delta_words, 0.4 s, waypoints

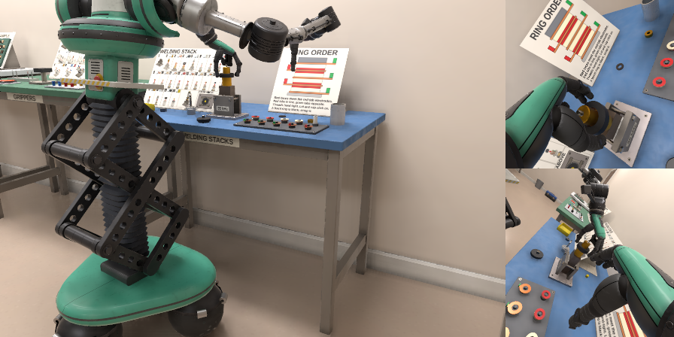R 98 69 1505, -34 90 26, -72 -43 55, 96, tips 15 -12 123, 21 106 124, 4 106 125, -13 107 122, -28 104 102. L -102 125 1669, 1 100 1, -92 2 -39, 66, tips 15 -6 124, 24 -87 126, 6 -87 125, -10 -41 65, -21 -39 60. Base. Camera 1049, 0 30 95, 100 1 0

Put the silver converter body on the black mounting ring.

R up 1t500500500i500500500m500500500r500500500 L left 4 up 34 away 2 open 4t500502500i500498500m500498500r500500500l500500500 B500500500
